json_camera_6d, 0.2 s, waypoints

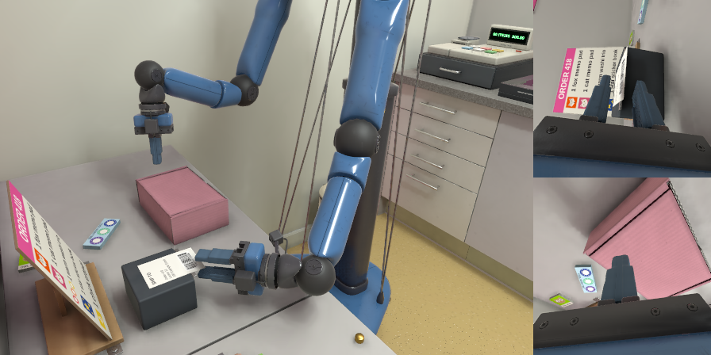R -300 -50 1106, 1 96 27, 100 -4 9, 0. L -125 174 811, -97 -4 23, 7 89 45, 32. Base. Camera 608, 0 -89 -46
{"right": {"position": [-0.300, -0.050, 1.106], "rotation": [-0.093, -0.270, 0.958, 0.996, -0.040, 0.086], "gripper": 0.000}, "left": {"position": [-0.125, 0.174, 0.811], "rotation": [0.228, -0.453, 0.862, 0.067, 0.890, 0.450], "gripper": 0.032}, "base": [0.000, 0.000, 0.000]}

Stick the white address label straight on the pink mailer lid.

{"right": {"position": [-0.300, -0.050, 1.106], "rotation": [-0.093, -0.270, 0.958, 0.996, -0.040, 0.085], "gripper": 0.000}, "left": {"position": [-0.126, 0.174, 0.811], "rotation": [0.228, -0.453, 0.862, 0.067, 0.891, 0.450], "gripper": 0.000}, "base": [0.000, 0.000, 0.000]}
